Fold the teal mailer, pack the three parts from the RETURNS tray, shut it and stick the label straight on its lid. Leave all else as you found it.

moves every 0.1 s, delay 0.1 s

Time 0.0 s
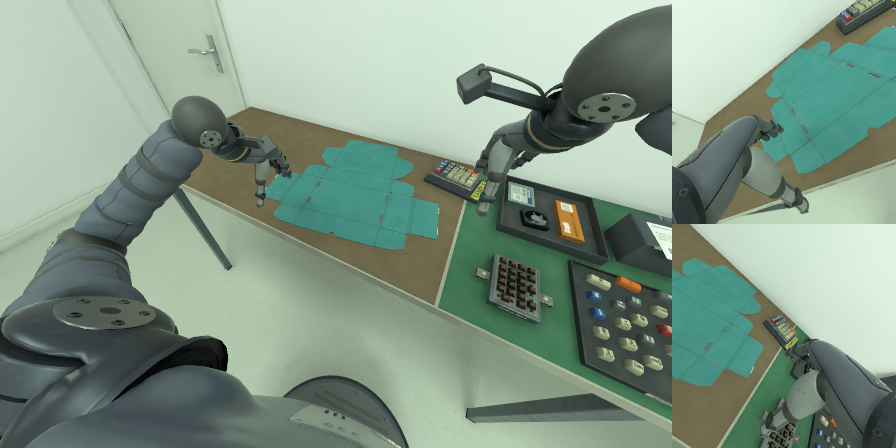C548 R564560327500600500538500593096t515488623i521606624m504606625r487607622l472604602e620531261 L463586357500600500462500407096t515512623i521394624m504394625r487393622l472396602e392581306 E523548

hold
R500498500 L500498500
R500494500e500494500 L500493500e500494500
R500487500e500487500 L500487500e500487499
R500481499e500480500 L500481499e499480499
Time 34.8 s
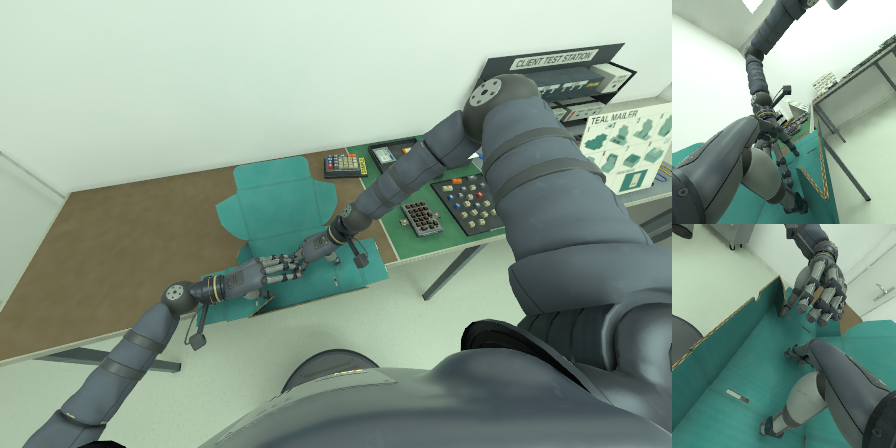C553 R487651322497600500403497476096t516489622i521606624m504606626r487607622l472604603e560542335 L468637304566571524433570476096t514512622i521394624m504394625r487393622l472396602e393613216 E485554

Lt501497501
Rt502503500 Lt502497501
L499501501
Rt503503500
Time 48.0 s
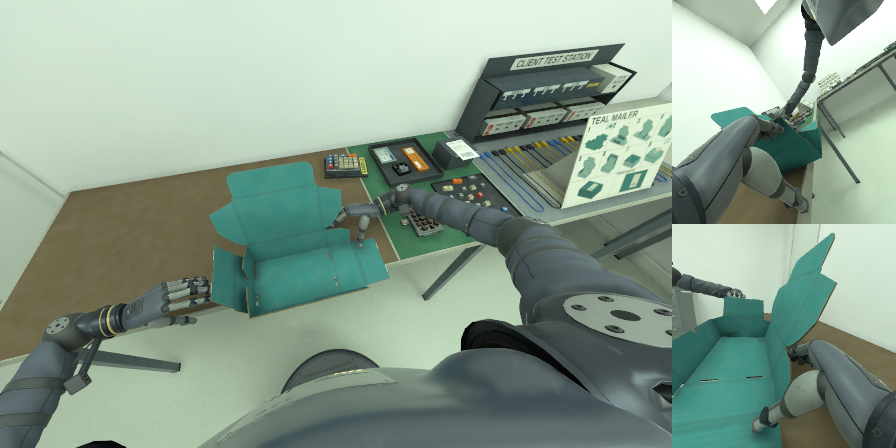C553 R506646346453573450412459523096t526488623i521606624m504607625r487607622l472604603e594593310 L423635288569569522437572470096t515512623i521395624m504394625r487393622l472396602e390605199 E485554

R499509496504496502500t474503498 L524495509494508486500
R499509495506494503500t473502497 L519496507496506489500
R499509495507493503500t472502497
R499509495506493503500t473502497 L509501502498497497500
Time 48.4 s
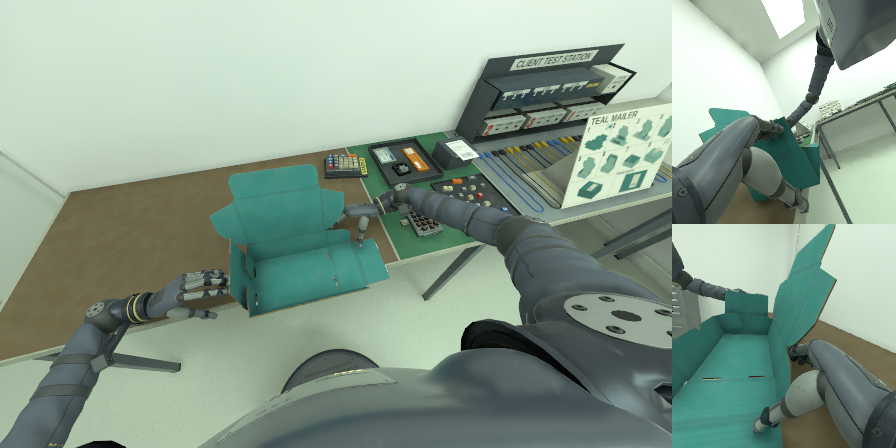C553 R506646345456574450410460519096t524489623i521606624m504607625r487607622l472604603e593593311 L433632290582556510449581470096t515512623i521394624m504394625r487393622l472396602e393611207 E485554

R499510496506493503500t475501497 L519503501496491496500m500499500
R500510497506494503500t476501497i502499500 L528505499494484494500
L529506496491479493500m500498500e524503458
Rt476501497 L525507494490476493500
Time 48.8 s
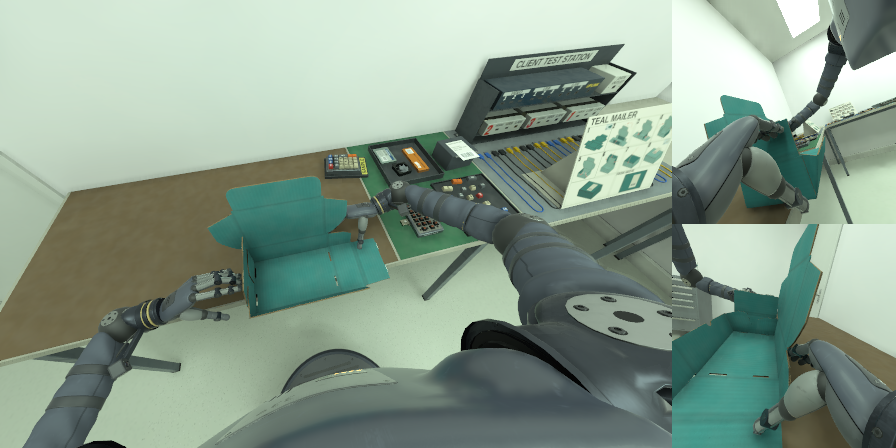C553 R506646344460577450409459510096t524488623i521606624m504607625r487607622l472604603e593593312 L441633290584551517458582461096t515512623i521394624m504394625r487393622l472396602e399613201 E485554

L523507494493476494500
Rt477500498 L520508496498477494500
Rt478500498 L517509499503480493500
Rt479500498 L513508501505486494500
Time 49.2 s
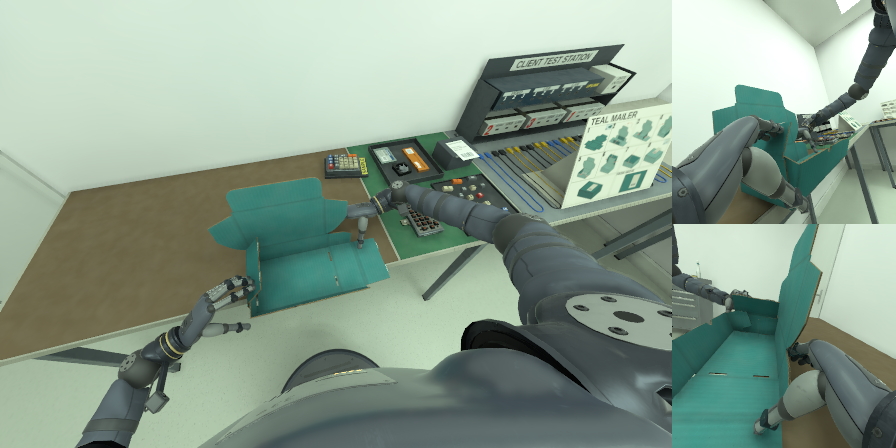C553 R506646344460577451409459509096t523488623i521606624m504607625r487607622l472604603e593593312 L450635288579545541484581443096t515512623i521394624m504392625r487393622l472396602e414614183 E485554

Rt476500497 L507505502503493497500m500501500
R501511499502498503500t477499497i502498501
Rt475499497i502496501 Lm500502500
Ri502495502
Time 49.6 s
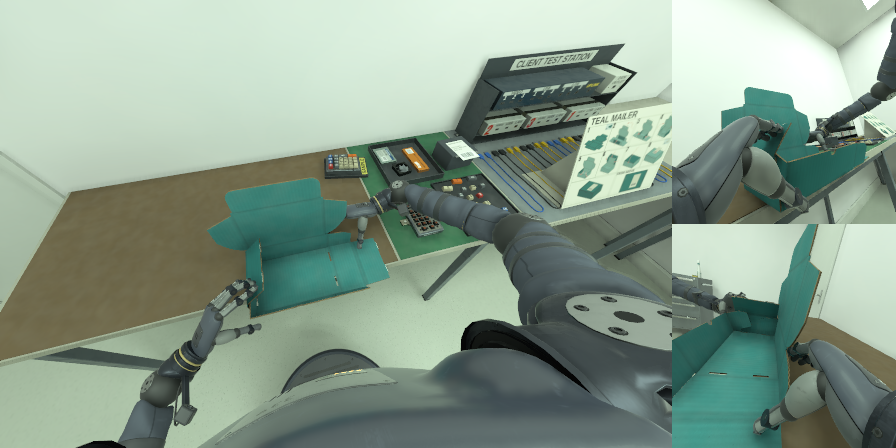C553 R505646344461578451409460509096t523488623i521606624m504607625r487607622l472604603e592592312 L453637288575538554497584446096t515512623i521393624m504392625r487393622l472396602e426616179 E485554

Ri501494502 Lt500498501i500506502m500504500r500503500l500502501
Rt475500497i501493502 L503499503500501501500t500490501i500515501m500512500r500511500l500508504
Rt473500497i501492502 L505497504t500488501i500516501m500513500r500512500l500508504
Rt472501496i501492502 L504498505502502500500t500487501i500513500m500513500r500512500
